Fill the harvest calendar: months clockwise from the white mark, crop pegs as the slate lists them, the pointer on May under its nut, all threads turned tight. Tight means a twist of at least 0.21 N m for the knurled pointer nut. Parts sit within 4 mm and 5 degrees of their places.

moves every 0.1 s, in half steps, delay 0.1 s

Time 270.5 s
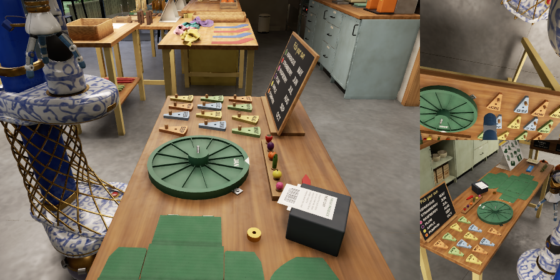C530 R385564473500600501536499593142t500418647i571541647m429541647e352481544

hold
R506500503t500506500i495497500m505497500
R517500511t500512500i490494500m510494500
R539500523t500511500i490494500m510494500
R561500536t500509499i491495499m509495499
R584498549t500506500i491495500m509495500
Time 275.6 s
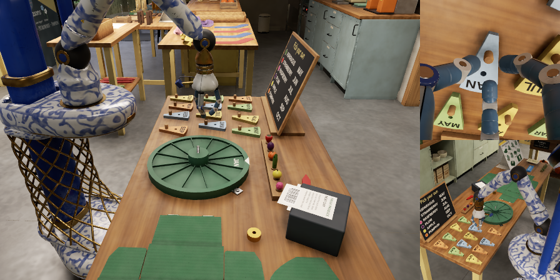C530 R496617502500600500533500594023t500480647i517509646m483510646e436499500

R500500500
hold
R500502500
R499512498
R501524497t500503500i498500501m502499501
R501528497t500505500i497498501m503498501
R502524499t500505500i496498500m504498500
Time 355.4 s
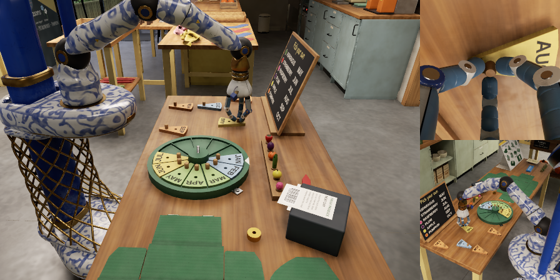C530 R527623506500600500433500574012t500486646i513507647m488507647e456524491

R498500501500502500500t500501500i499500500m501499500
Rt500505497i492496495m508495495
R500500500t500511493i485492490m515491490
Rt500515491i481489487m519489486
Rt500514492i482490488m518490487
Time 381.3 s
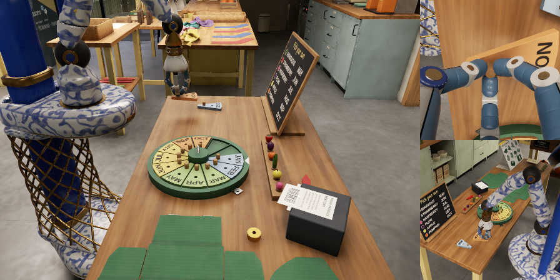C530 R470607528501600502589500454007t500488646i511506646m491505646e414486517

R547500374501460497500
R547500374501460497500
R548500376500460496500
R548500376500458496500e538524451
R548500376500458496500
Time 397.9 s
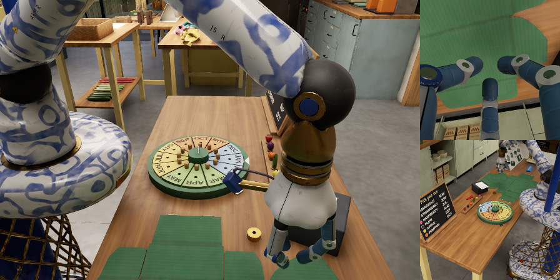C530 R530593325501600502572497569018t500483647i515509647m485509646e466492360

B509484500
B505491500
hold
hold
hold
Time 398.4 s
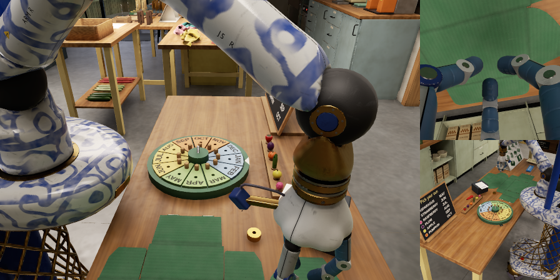C530 R532593318501600502572497569018t500483647i515509647m485509646e468492352

hold
R500500513t500498500i502501500m498501500
R504500534500498500500t500497500i503501500m497502500
R508498563500494500500t500497500
R512498591500492500500i501501500
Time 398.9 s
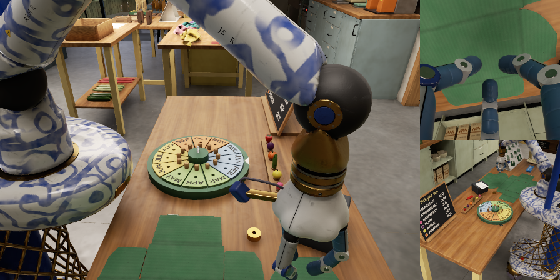C530 R532593323501600502572497570023t500481647i517510647m484510646e468491353

R516498616500490500500
R519500630498490501500
R517500636498490501500
R518500637500488500500
R518498637500488500500
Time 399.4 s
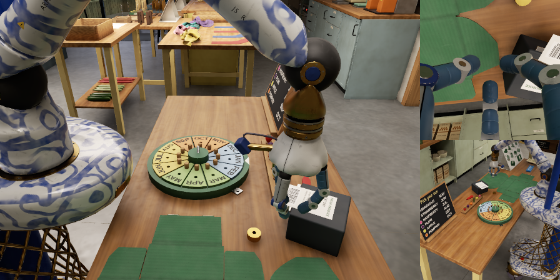C530 R536593356501600501565499576025t500480647i517510647m483510646e469486368

R517500636500490500500
R516500638500490500500
R517498636501488502500
R517498636501488502500
R517502636500490500500
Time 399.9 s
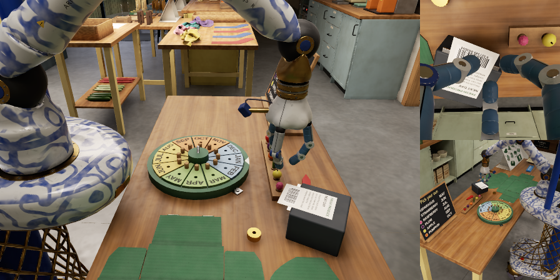C530 R541592393500600500556500583025t500480647i517510647m483510646e472487384

R515516632500490500500
R516532625502490499500
R514552601502492499500
R508566572501494497500
R504558538501496497500
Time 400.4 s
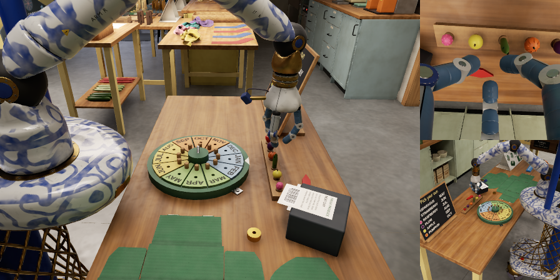C530 R545601425499600500549500587025t500480647i517510647m483510646e478497399

R501538515
R501516502
R500506500
R500500500500500500500
hold
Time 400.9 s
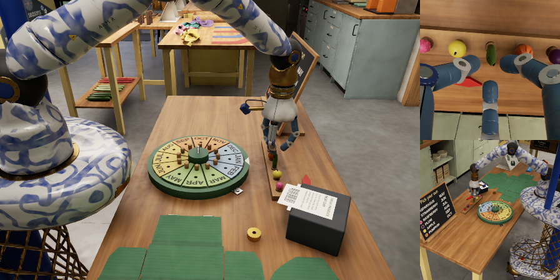C530 R545608428500600500548500588025t500480647i517510647m483510646e481502403

hold
R502508499
R504518500
R505530502
R501540502t500503500i497498500m502499500
R498542501t500505500i496497500m504498500
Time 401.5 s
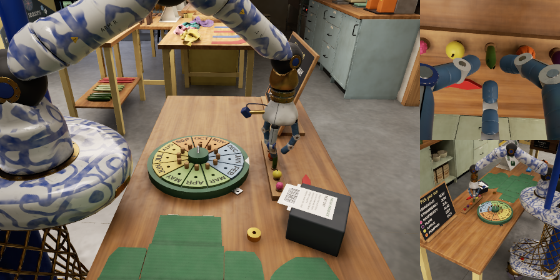C530 R546612428500600500548500588025t500480647i517510647m483510646e482505403

R500536500t500505500i495497500m504498500e507520510
R500526500t500505500i495497500m504497500
R500516500t500505500i495497500m504497500
Rt500505500i495497500m504497500
Rt500501500i499499500m502499500
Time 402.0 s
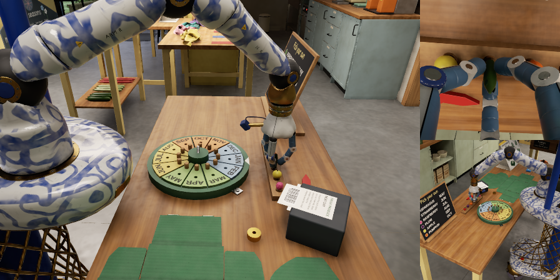C530 R546620429500600500548500588011t500487647i511507647m487507647e484510405

Rt500504498i494497496m505497497
Rt500508496i489494493m510494494
Rt500511494i485492491m514492492
Ri487492492m513493492
R500496500
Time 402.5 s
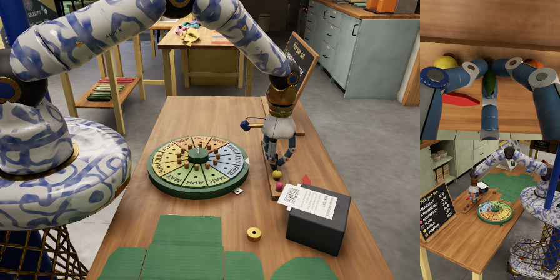C530 R546621429500600500548500588008t500489646i510506646m489506646e484510405

R500484500
R497468499
R489446497
R478434496
R453446493500502500500
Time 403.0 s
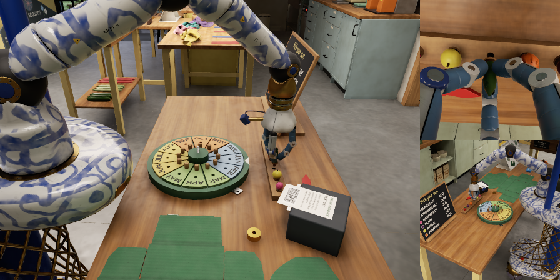C530 R545614428500600500548500588007t500489646i510506646m489506646e482505404

R429466490
R404484485
R384496482
R373500481501502502500
R371500482
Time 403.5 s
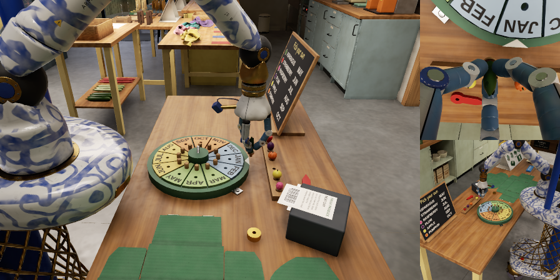C530 R524606425501600500549499587007t500489646i510506646m489506646e469487402

R371500482
R375500482499502503500
R384500482
R397502484
R425512490
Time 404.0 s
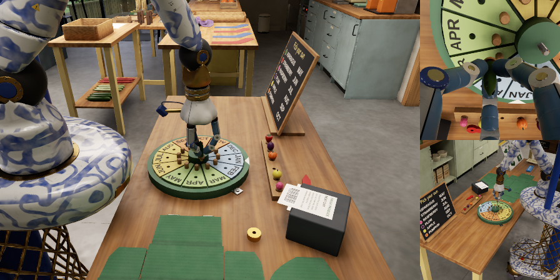C530 R491606420502600500551499586007t500489646i510506646m489506646e452473400

R452522494
R476528497
R490526498500500500500
R498516501
hold
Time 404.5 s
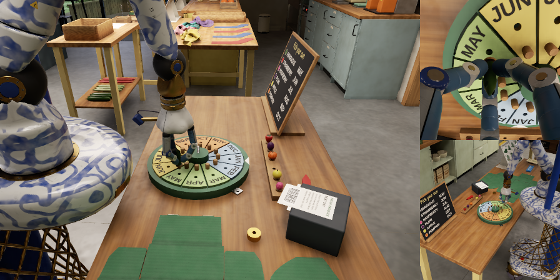C530 R479611418501600500551499586007t500489646i510506646m489506646e451473402

hold
hold
R499506498498500505500
R498512496497500508500
R501512497
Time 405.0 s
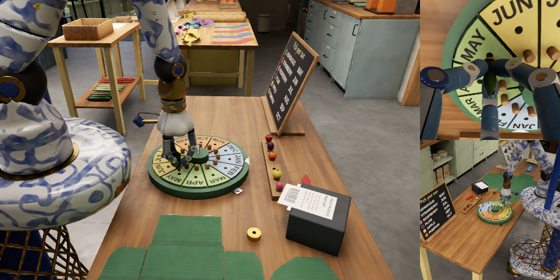C530 R478613418499600499551501586007t500489646i510506646m489506646e453474402

R499508498i488491492m513494493
R499508498
R500510500
R500514500
R500514500
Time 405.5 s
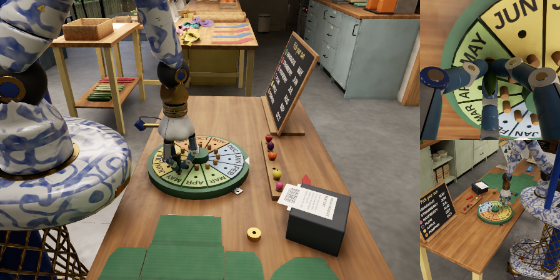C530 R478616418498600499551502586007t500489646i510505646m489506646e456476403

R500508500
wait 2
R500498500t500505498i493496497m507497497
Rt500501500i499500500m501500500
R500498500t500499500i501500500m499500500
Rt500499499i501500499m499501499
